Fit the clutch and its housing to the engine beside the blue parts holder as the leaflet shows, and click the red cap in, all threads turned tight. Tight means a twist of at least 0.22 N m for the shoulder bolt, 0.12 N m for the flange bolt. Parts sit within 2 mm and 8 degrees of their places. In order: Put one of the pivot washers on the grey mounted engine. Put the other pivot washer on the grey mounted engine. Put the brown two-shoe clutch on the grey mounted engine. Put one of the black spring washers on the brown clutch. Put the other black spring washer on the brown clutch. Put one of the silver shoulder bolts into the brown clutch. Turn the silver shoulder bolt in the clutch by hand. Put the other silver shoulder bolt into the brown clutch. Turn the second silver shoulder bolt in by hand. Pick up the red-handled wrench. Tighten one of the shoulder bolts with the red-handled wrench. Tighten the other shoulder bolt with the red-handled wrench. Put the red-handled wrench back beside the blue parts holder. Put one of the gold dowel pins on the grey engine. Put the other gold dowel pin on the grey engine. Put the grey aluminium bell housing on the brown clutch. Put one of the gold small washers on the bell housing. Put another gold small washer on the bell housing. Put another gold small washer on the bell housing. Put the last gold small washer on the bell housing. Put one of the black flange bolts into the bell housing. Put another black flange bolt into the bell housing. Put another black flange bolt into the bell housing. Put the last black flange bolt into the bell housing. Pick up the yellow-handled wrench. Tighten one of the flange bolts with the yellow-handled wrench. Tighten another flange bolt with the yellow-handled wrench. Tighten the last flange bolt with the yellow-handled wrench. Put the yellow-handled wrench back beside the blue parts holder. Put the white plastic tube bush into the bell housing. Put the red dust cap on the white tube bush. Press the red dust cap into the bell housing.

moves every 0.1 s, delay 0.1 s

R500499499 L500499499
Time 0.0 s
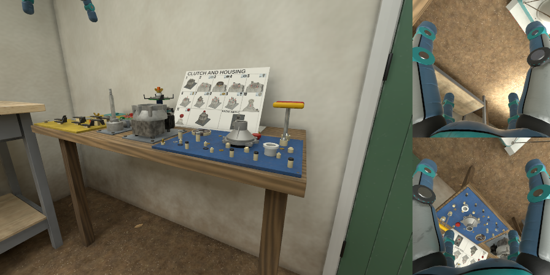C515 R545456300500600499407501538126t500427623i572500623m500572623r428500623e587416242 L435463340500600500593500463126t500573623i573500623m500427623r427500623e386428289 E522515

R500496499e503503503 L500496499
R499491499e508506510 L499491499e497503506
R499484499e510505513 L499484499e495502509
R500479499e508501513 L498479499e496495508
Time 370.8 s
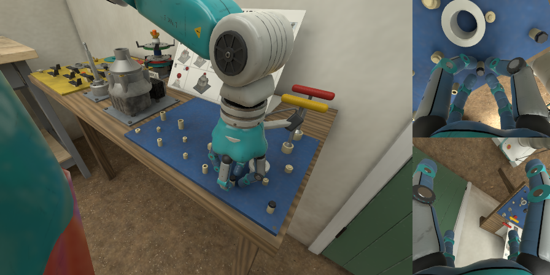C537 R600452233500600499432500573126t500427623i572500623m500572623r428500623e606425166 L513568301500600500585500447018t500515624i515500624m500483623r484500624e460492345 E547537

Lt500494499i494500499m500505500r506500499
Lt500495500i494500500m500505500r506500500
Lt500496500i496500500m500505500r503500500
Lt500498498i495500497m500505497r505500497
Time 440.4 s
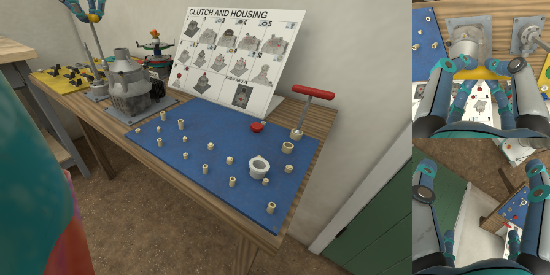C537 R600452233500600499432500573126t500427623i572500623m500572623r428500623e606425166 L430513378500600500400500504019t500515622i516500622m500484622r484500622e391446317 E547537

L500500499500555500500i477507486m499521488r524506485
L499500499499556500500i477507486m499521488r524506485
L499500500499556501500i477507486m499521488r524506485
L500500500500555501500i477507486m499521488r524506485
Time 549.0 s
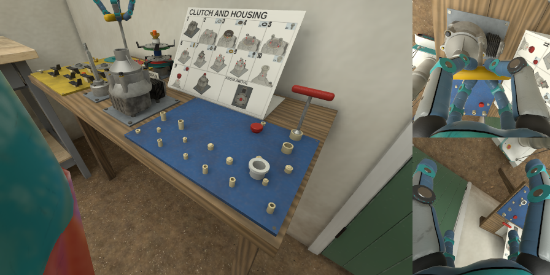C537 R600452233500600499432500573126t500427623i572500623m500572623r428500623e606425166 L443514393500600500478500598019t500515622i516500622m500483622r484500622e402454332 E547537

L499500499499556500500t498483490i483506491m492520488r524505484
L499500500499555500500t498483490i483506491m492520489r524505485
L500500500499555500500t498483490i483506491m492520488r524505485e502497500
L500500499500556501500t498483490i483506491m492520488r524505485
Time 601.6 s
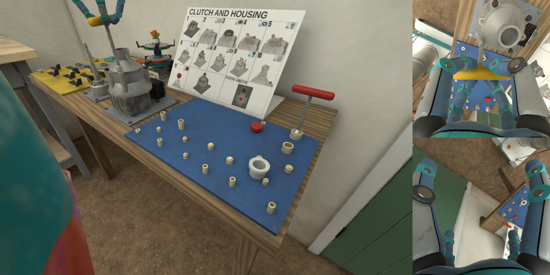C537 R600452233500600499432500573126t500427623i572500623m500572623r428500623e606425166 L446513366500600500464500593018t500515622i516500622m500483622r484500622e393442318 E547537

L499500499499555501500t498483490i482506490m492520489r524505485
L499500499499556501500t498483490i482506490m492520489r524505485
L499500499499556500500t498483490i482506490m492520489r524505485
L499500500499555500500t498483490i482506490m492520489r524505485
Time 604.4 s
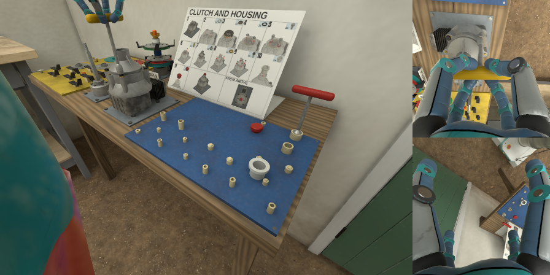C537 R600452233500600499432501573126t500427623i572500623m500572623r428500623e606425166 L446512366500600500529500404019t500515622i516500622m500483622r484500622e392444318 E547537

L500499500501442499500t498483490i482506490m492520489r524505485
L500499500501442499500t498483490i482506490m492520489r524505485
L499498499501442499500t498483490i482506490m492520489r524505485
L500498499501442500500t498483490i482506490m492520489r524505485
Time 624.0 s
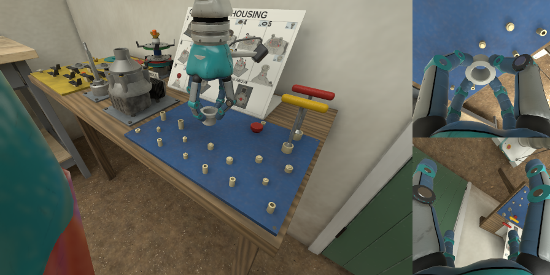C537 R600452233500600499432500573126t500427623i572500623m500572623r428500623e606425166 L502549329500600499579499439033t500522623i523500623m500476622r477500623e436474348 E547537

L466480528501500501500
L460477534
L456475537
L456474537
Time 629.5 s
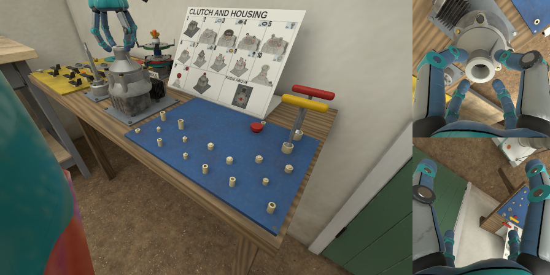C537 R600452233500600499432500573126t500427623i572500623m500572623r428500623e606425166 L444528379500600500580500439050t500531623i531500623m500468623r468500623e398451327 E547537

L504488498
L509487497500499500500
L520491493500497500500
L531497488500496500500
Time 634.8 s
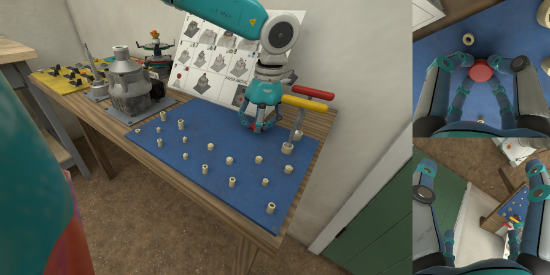C537 R600452233500600499432500573126t500427623i572500623m500572623r428500623e606425166 L535570345500600500597500476029t500520624i521500624m500478624r479500624e466490345 E547537

Lt500487493i480500489m500520490r519500489
Lt500487493i480500489m500520490r520500489
hold
Li481500490r519500490
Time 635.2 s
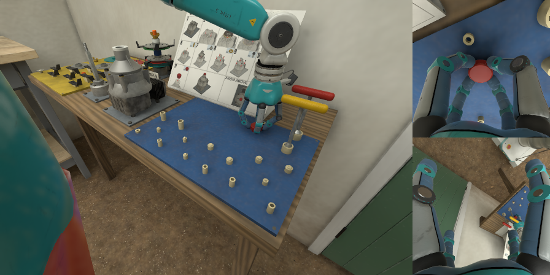C537 R600452233500600499432500573126t500427623i572500623m500572623r428500623e606425166 L535570345500600500597500476027t500519622i520500623m500479623r480500623e466490345 E547537

hold
hold
L500495499
L499491499
L497489500
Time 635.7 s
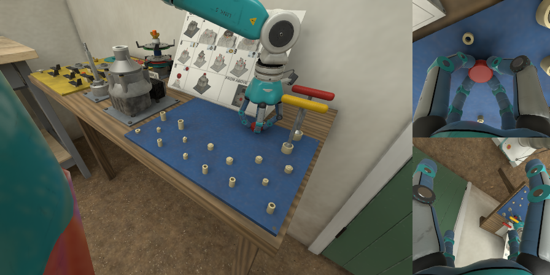C537 R600452233500600499432500573126t500427623i572500623m500572623r428500623e606425166 L535569345500600500597500476026t500519622i520500623m500479623r480500623e466490345 E547537

L493489502
L484485506
L474481509
L463477514500501500500
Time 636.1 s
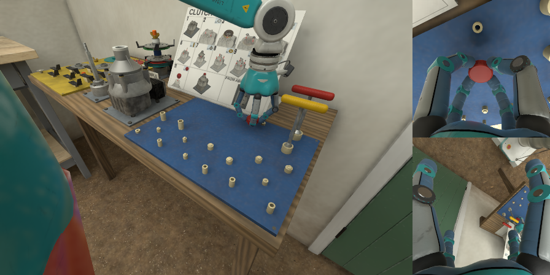C537 R600452233500600499432500573126t500427623i572500623m500572623r428500623e606425166 L530564347500600500597500476026t500519622i520500623m500479623r480500623e462486346 E547537

L455475516
L457476515e461476504
L464479512500501501500e467479500
L472483510
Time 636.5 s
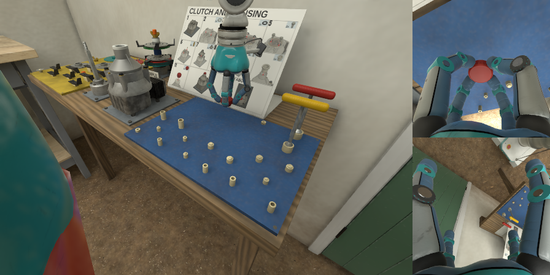C537 R600451233500600499432501573126t500427623i572500623m500572623r428500623e606425166 L513554353500600500597500475026t500519622i520500623m500479623r480500623e446477349 E547537

L475485509
L471486509499501500500
L466480512
L457475516
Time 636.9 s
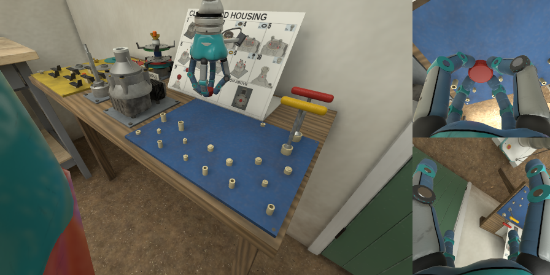C537 R600453233500600499432501573126t500427623i572500623m500572623r428500623e606425166 L501549358500600500596500473026t500519622i520500623m500479623r480500623e434472348 E547537

L450472518500501501500
L449472518
L454474516500501500500
L464479513
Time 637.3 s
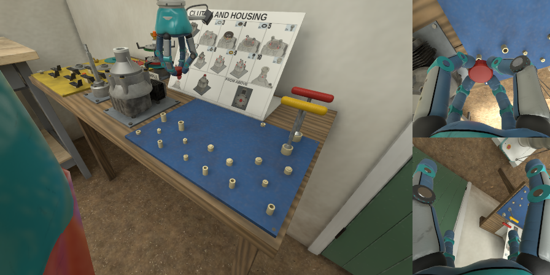C537 R600453233500600499432500573126t500427623i572500623m500572623r428500623e607425166 L480538365500600500596500472026t500519622i520500623m500479623r480500623e417463342 E547537

L471483510
L474485509
L473485510500501501500
L465482512
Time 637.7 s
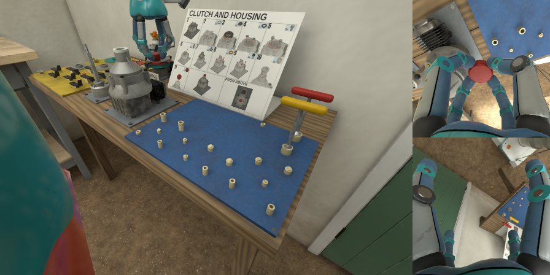C537 R600453233500600499432500573126t500427623i572500623m500572623r428500623e607425166 L468531370500600500596500471026t500519622i520500623m500479623r480500623e407457336 E547537

L458478515
L457478515500501500500
L462482513
L472489510e491498490
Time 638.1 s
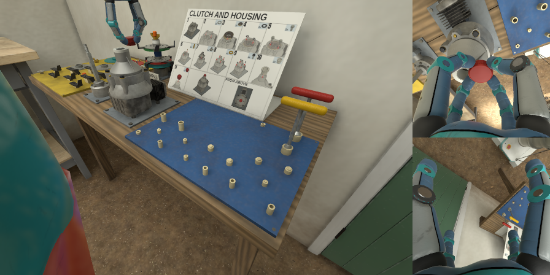C537 R600453233500600499432500573126t500427623i572500623m500572623r428500623e607425166 L451523376500600500595500470026t500519622i520500623m500479623r480500623e400451329 E547537

L483495506
L491498503
L495499502
hold
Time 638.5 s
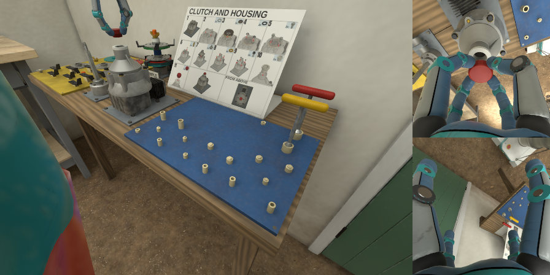C537 R600451233500600499432500573126t500427623i572500623m500572623r428500623e606425166 L444520379500600500595500470026t500519622i520500623m500479623r480500623e397449326 E547537

hold
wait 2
L500503499
L500507499
L500511500
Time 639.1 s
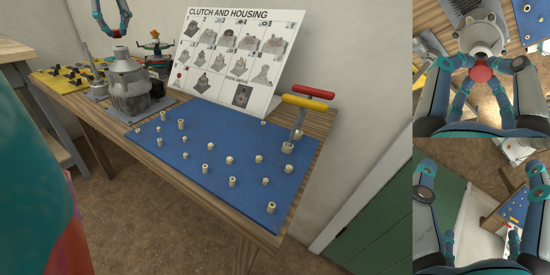C537 R600452233500600499432500573126t500427623i572500623m500572623r428500623e606425166 L444521379500600500595500470026t500519622i520500623m500479623r480500623e397449326 E547537

L501511500
L501509500
L500506499
Lt500489495i481499490r519499490
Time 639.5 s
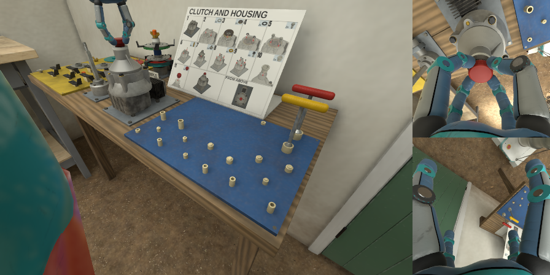C537 R600452233500600499432500573126t500427623i572500623m500572623r428500623e606425166 L444526379500600500595500470026t500519622i520500623m500479623r480500623e398450327 E547537

L499501499i481499490r519499490
Li481499490r519499490
Li481499490r519499490
Li481499490r519499490
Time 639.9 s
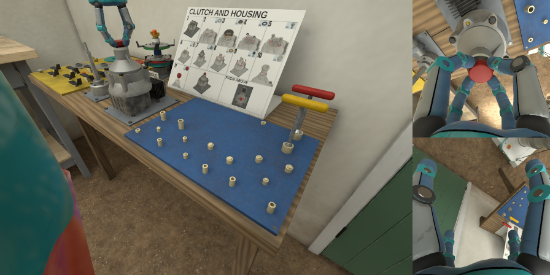C537 R600452233500600499432500573126t500427623i572500623m500572623r428500623e606425166 L444527379500600500595500470026t500519622i520500623m500479623r480500623e398451327 E547537

Li481499490r519499490
Lt500494498i490499496m500510496r510499496
Lt500499500i499500500m500501500r501500500
Lt500501500i501500500m500499500r499500500
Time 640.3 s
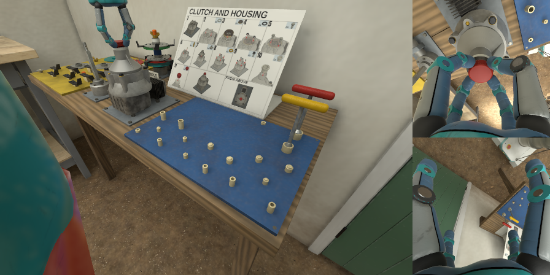C537 R600452233500600499432500573126t500427623i572500623m500572623r428500623e606425166 L444527379500600500595500470027t500519623i520500623m500479623r480500623e398451327 E547537

Lt500503500i502500500m500498500r498500500
Lt500504499i503500499m500497499r497500499
Lt500504500i505500500m500496500r495500500
Lt500504500i504500500m500496500r496500500
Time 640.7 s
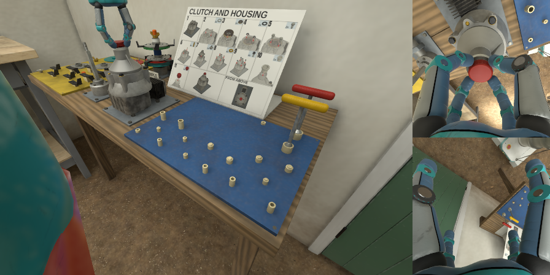C537 R600452233500600499432500573126t500427623i572500623m500572623r428500623e606425166 L444527379500600500595500470033t500522623i523500623m500476623r478500623e398451327 E547537

Lm500498500
hold
hold
L500497500
L499494500
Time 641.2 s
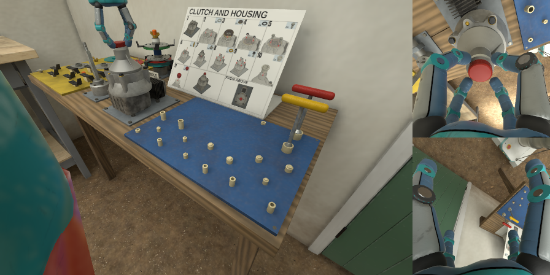C537 R600452233500600499432500573126t500427623i572500623m500572623r428500623e606425166 L444527379500600500595500470040t500526623i526500623m500473623r474500623e398451327 E547537

L499492500
L499491499
L499493499
hold
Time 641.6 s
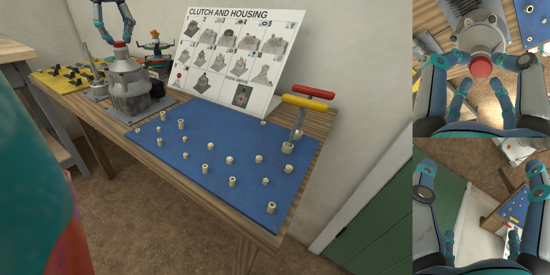C537 R600452233500600499432500573126t500427623i572500623m500572623r428500623e606425166 L444524379500600500595500470040t500526623i527500623m500473623r474500623e398450326 E547537

L500498500
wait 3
Lt500497500i496500500m500503500r504500500
Lt500496500i495500500m500504500r505500500
Lt500496500i495500500m500504500r505500500
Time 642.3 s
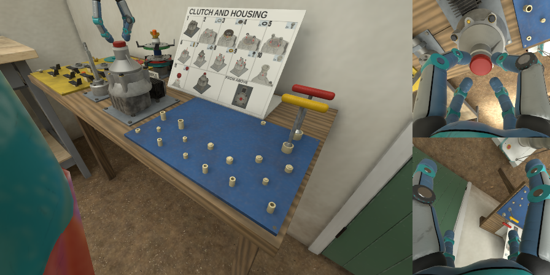C537 R600452233500600499432500573126t500427623i572500623m500572623r428500623e606425166 L444523379500600500595500470039t500526623i526500623m500474623r474500623e397450326 E547537

Lt500496500i495500500m500504500r505500500
Lt500496500i495500500m500504500r505500500
Lt500496500i495500500m500504500r505500500
Lt500496500i495500500m500504500r505500500
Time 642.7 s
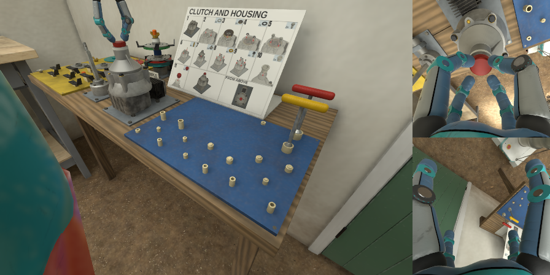C537 R600452233500600499432500573126t500427623i572500623m500572623r428500623e606425166 L444523379500600500595500470029t500520623i520500623m500478623r480500623e397450326 E547537

Lt500496500i495500500m500504500r505500500
Lt500496500i494500500m500504500r505500500
Lt500496500i494500500m500505500r506500500
Lt500496500i494500499m500505500r506500499
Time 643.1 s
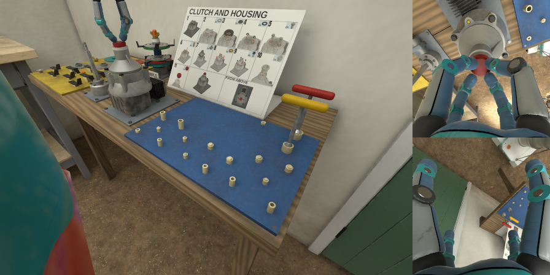C537 R600452233500600499432500573126t500427623i572500623m500572623r428500623e606425166 L444523379500600500595500470019t500515623i514500624m500483623r486500623e397450326 E547537

Lt500496500i494500499m500505500r506500499
Lt500496500i494500500m500505500r506500500
Lt500496500m500505500
Lt500496500i495500500m500505500r505500500
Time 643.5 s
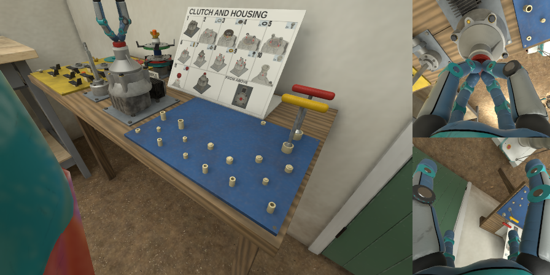C537 R600452233500600499432500573126t500427623i572500623m500572623r428500623e606425166 L444523379500600500595500470009t500510623i508500623m500488623r492500623e397450326 E547537

Lt500495500m500506500
Lt500494499m500507499
Lt500497498i495500497m500505497r505500497
Lt500494496i491500495m500509495r509500495
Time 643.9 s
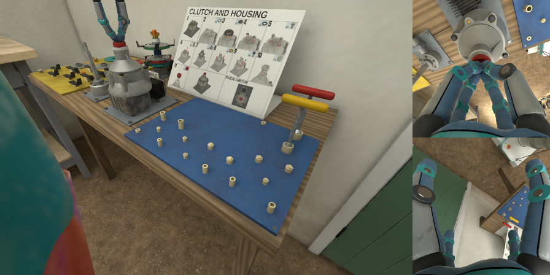C537 R600452233500600499432500573126t500427623i572500623m500572623r428500623e606425166 L444523379500600500595500470004t500508625i506500625m500491625r494500625e397450326 E547537

hold
Lt500494497
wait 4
L500500499
hold
L499502500i492500496m500508496r508500496
L499503500
L499505500
